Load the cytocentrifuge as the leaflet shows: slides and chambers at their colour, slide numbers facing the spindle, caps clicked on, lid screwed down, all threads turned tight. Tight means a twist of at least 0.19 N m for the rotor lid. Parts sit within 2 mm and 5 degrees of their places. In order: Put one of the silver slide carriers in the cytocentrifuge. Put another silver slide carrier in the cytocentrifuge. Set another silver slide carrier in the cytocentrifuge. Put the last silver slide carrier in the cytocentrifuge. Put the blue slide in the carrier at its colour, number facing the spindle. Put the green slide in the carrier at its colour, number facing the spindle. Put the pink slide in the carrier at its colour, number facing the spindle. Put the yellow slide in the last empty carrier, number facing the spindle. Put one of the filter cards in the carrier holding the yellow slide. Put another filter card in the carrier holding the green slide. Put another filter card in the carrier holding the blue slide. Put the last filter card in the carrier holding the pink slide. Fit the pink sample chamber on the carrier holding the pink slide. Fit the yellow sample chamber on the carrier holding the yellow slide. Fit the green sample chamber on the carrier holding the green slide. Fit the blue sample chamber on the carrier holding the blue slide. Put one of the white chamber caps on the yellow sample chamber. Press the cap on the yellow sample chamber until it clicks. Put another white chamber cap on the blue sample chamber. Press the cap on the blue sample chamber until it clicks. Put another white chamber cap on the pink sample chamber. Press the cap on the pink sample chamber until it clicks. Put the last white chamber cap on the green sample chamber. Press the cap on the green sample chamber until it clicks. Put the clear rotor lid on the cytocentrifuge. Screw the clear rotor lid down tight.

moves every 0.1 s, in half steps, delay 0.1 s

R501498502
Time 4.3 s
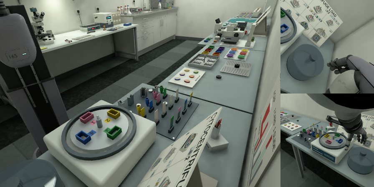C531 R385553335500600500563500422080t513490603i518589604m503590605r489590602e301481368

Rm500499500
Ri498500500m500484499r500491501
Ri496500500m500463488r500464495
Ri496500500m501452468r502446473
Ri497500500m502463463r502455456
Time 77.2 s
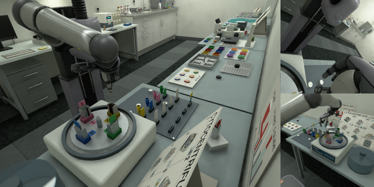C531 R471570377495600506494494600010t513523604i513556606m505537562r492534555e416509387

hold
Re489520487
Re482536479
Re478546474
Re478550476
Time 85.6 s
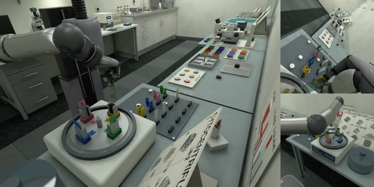C531 R473563372504600505569494572000t513533604i514542605m505538553r491536547e391532380

hold
R499498503499500503500
hold
R501498504
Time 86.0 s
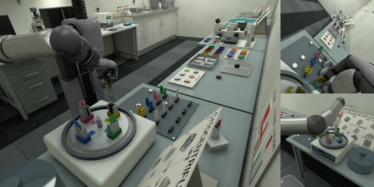C531 R471564371504600506567493574000t513533604i514542605m505538553r491536547e390532380

R501500504500500500500
R503506503501502497500
R503514503
R503518501501502497500
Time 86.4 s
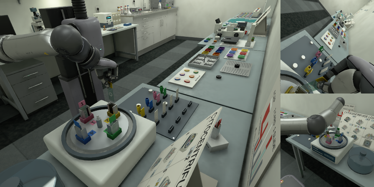C531 R472564371503600505567494574000t513533604i514542605m505538553r491536547e390532380

R501518502
R501518502
R501520504
R501528504
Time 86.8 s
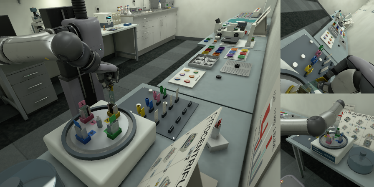C531 R472567371505600506568492573000t513533604i514542605m505538553r491536547e390533380

R501538502
R501544502
R501546502
R501538502
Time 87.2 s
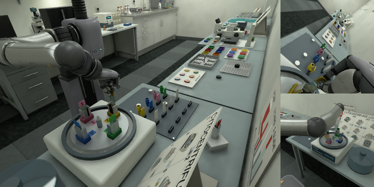C531 R472573371505600506568492573000t513533604i514542605m505538553r491536547e389535380

R501528502
R499516503
hold
hold
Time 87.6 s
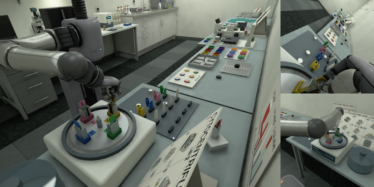C531 R472579371505600506567492573000t513533604i514542605m505538553r491536547e389536379

R501500502
hold
Rt501506498i501494498
R501500502500502500500t500502499i500498499
Rt500499500i500501500
Rt500498500i500502500
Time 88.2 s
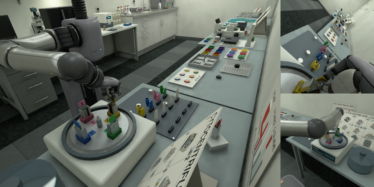C531 R472579371505600506568492573000t513533604i514543605m505538552r491536547e389536379

R501496502t500497500i499503500
R501482502t500496500i499504500
R501466504t500491500i499511500m500499504r500499504
R508450505500508500500t500493500
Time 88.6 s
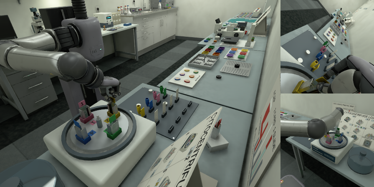C531 R472579371505600506568492573000t512530604i514545605m505538553r491536547e389536379

R521446510500522500500m500499507r500499504e498494501
R542462515499546503500r500499505
R561488520499568503500
R573508524499582503500m500500502r501500504
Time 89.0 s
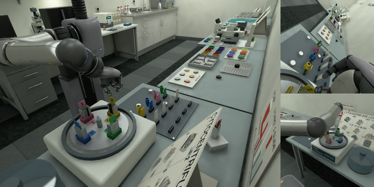C531 R474571372505600506574493567009t512523604i513555605m505536558r491535551e389534380

R578520527498588501500m500500502
R580530526498590501500
R581536528497590499500m500500502e543486495
R581546528499590496500
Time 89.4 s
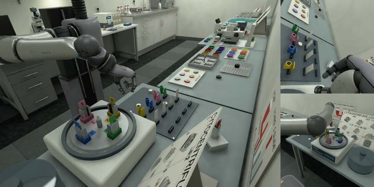C531 R488574376504600502598496519010t512523604i513555605m505536561r492534555e391532380

R581556528499590496500
R580564526499588496500m500501500
R577568525498586494500
R568568522498574494500e608516509
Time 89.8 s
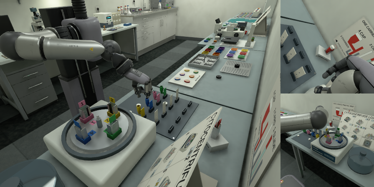C531 R500582379505600499596495472010t512523604i513555605m505536562r492534555e404530379

R554564519498560494500
R535558513499540496500
R518548508499522496500
R506530504
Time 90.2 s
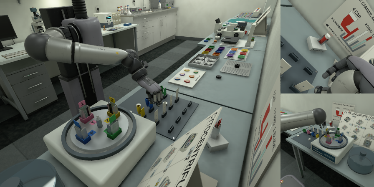C531 R512595383506600496574493434010t512523604i513555605m505537562r492534555e420533381

R501514502
hold
hold
hold
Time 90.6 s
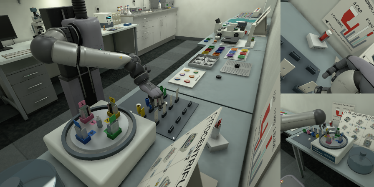C531 R513599383507600495572492431010t512523604i513555605m505537562r492534555e423534381

R499506503498496501500t500503500i500497500
R499516503498494501500t500504500i500496500
R499522503i500496500
R501522502t500504500i500496500
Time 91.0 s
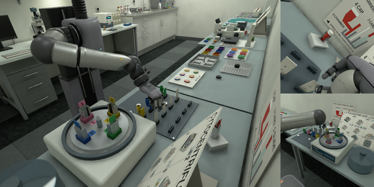C531 R512600383507600495573492432006t512525604i513553605m505537562r492534555e422535381

R501514504t500503500i500496500
Rt500503500i500495500
Rt500503500i501495500
Rt500504500i501495500
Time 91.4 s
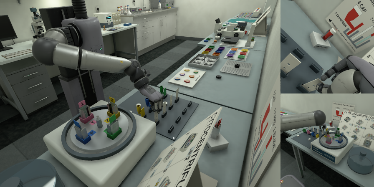C531 R513603383507600495574492433001t513529604i513548605m505537562r492534555e423536381

Ri501495500
Rt500504500
Rt500504500
Rt500501500
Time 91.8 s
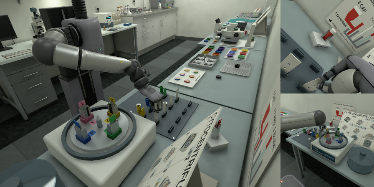C531 R512603383507600495574492433000t513532604i514544606m505537562r492534555e423536381

Rt501504499i501493498m500500499r500500499
R501496502t501506498i501491497m500500497r500500497
R501482502
R501466502t501508497i501492497m500500497
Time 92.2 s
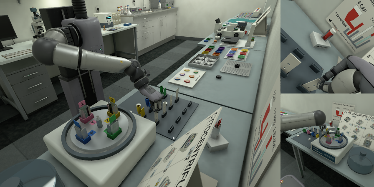C531 R512603383507600495574492433000t513532605i514542605m505537560r492534554e423536381

R499442503m500500497r499500498
R498422501r499500498e482472498
R491400493
R479384484m500500497r500500498
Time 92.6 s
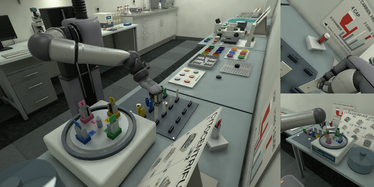C531 R512593383507600495573491433000t513533604i514542605m505537557r491534551e421532381

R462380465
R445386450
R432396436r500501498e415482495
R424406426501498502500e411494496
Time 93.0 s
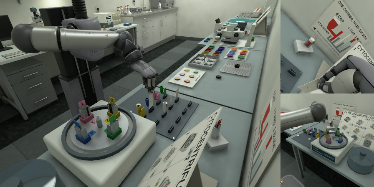C531 R505573376507600495574491433000t513533604i514542605m505537554r491534550e412525380

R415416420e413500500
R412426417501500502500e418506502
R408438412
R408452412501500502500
